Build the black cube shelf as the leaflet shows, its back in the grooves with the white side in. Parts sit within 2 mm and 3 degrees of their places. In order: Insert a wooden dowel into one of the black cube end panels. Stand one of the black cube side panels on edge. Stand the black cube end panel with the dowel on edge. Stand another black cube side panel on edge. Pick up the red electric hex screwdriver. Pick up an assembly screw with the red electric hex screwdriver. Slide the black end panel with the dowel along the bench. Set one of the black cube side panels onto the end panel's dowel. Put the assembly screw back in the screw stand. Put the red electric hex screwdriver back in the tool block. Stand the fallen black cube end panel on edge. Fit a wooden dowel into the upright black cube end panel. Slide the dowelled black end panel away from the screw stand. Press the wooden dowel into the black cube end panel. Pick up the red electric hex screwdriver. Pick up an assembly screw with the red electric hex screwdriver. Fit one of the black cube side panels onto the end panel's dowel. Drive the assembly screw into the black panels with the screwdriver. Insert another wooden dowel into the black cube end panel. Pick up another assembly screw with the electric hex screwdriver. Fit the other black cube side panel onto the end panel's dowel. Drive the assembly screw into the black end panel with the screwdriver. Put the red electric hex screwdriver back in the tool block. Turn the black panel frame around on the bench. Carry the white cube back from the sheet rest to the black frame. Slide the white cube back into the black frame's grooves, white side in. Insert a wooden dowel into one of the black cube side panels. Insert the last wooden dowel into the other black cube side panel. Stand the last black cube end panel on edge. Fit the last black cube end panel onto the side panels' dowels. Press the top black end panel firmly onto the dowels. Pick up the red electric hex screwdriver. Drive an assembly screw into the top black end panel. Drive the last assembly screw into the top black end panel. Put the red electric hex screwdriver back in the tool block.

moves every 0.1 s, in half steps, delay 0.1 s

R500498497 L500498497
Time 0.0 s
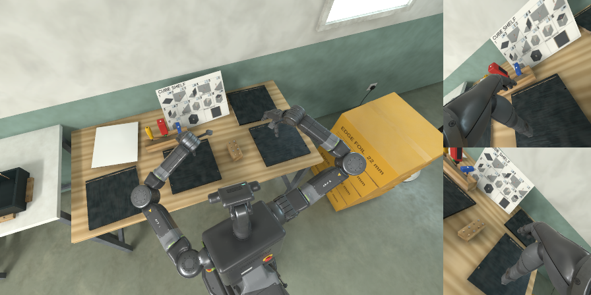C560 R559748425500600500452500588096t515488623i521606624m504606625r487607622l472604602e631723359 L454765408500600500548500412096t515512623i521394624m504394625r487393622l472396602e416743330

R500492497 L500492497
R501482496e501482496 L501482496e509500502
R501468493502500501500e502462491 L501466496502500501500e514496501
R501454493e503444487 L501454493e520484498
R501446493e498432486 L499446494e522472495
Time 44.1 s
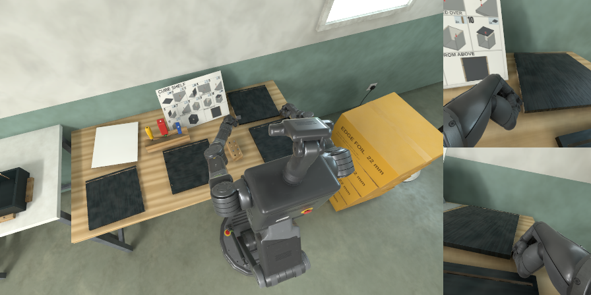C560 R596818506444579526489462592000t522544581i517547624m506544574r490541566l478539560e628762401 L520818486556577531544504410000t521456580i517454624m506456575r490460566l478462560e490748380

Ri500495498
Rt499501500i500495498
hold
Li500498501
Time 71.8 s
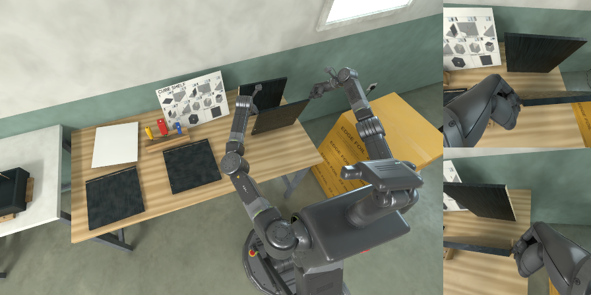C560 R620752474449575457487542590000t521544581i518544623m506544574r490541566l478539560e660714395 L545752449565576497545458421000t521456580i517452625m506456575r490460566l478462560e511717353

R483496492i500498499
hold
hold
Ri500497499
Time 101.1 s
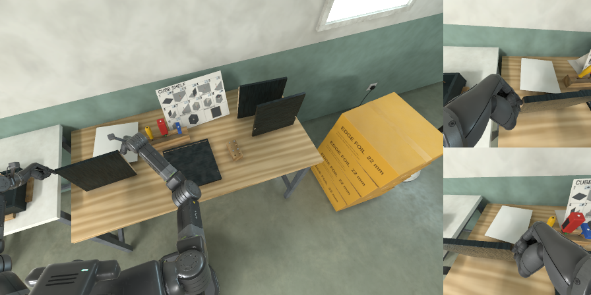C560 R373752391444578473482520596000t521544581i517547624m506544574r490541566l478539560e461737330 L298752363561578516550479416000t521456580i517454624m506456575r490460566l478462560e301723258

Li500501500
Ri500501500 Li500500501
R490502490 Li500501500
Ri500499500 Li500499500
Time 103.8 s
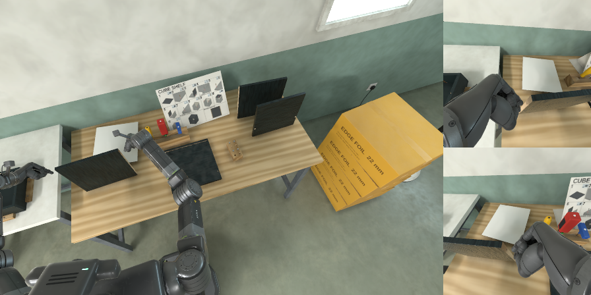C560 R377752394444578471482522596000t521544581i518548625m506544574r490541566l478539560e462736331 L294752363562577515548477415000t521456580i518455624m506456575r490460566l478462560e302722261

hold
hold
hold
hold
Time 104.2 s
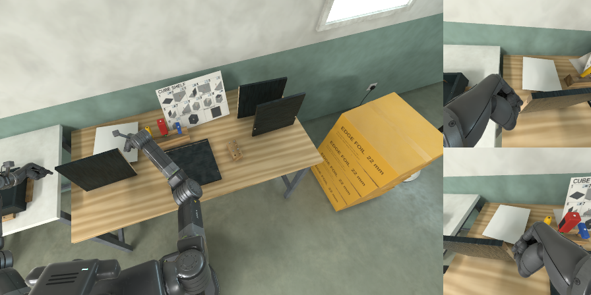C560 R377752394444578471482522596000t521544581i518548625m506544574r490541566l478539560e462736331 L294752362562577515548477416000t521456580i518455624m506456575r490460566l478462560e302722261

hold
hold
hold
hold
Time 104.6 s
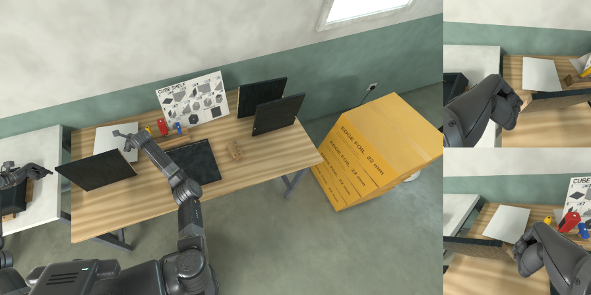C560 R377752394444578471482522596000t521544581i518548625m506544574r490541566l478539560e462736331 L294752362562577515548477415000t521456580i518455624m506456575r490460566l478462560e302722261

hold
hold
R510474500 L503494497
R517450501501498498500
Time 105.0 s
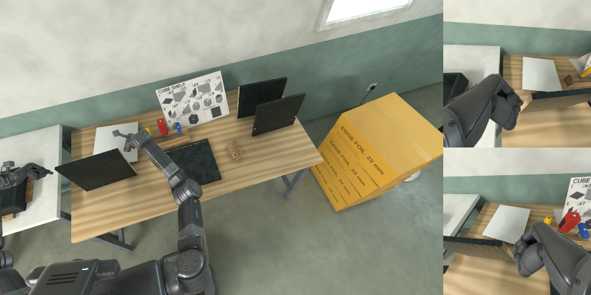C560 R377752394444578471482522596000t521544581i518548625m506544574r490541566l478539560e462736331 L294752362562577515548477415000t521456580i518455624m506456575r490460566l478462560e302722261

R527436501511494496500 L503492497
R531448497522490489500 L503492497
R529474493530486485500 L501490498
R522498489532484482500 L501490498
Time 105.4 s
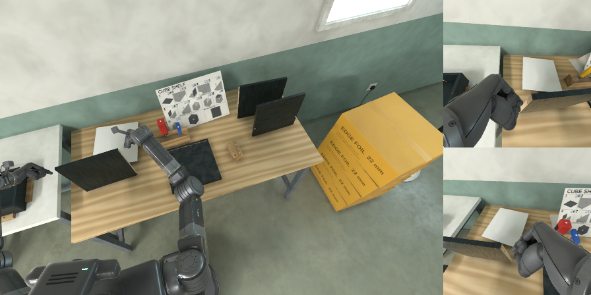C560 R381743394447581475479516596000t521544581i518548625m506544574r490541566l478539560e465732333 L293751362562577515548477415000t521456580i518455624m506456575r490460566l478462560e302721261

R520516488532482482500 L501490498
R518518487534482484500 L501490498
R521520486534482484500 L500490497
R520520485534482484500 L500490497
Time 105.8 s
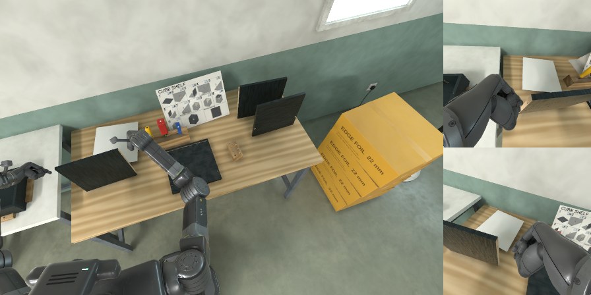C560 R385745393459591489469498595000t521544581i518548625m506544574r490541566l478539560e471735332 L293750362562577515548477415000t521456580i518455624m506456575r490460566l478462560e302721261

R520518485534482484500 L501490496
R520518485534484484500 L503490497
R520520485534484484500e539512493 L501490498
R521522486534484484500 L501490498
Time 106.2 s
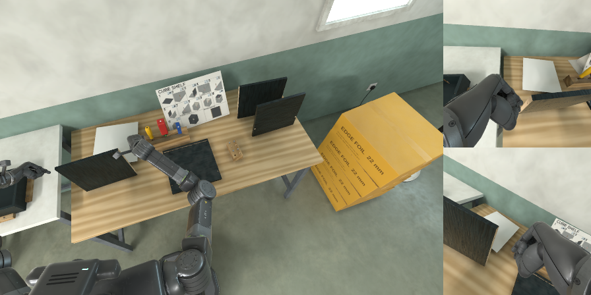C560 R389749391470595506457481588000t521544581i518548625m506544574r490541566l478539560e477739331 L293749362562577515548477415000t521456580i518455624m506456575r490460566l478462560e301720261

R520520488534482484500 L501490498
R518520487534482484500 L503490497
R520520485534482484500 L500490497
R520522485534484484500 L500492497
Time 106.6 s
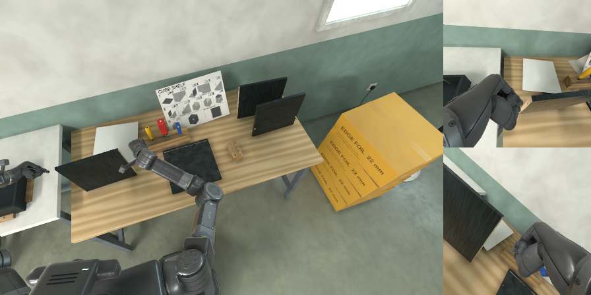C560 R392753389479595525445467577000t521544581i518548625m506544574r490541566l478539560e485742329 L292747362562577515548477415000t521456580i518455624m506456575r490460566l478462560e301720261

R521522486532484482500 L501492498
R521522486532482482500 L504490498
R521522486535482482500 L503490497
R520524485535482482500 L500490497
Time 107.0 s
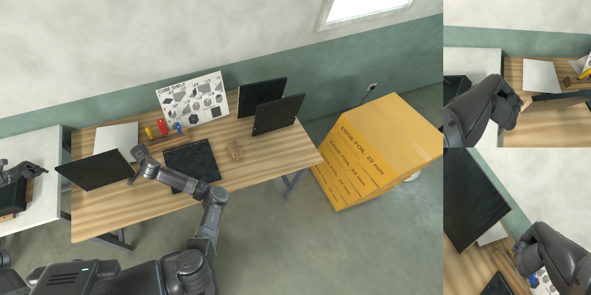C560 R396757388485590541434460564000t521544581i518548625m506544574r490541566l478539560e492744326 L292746362562577515548477415000t521456580i518455624m506456575r490460566l478462560e301719262

R521524484534484484500 L500490497
R523522488534484484500 L501490498
R521524486534482484500 L503490497e497490500
R523524488534482484500 L501490498
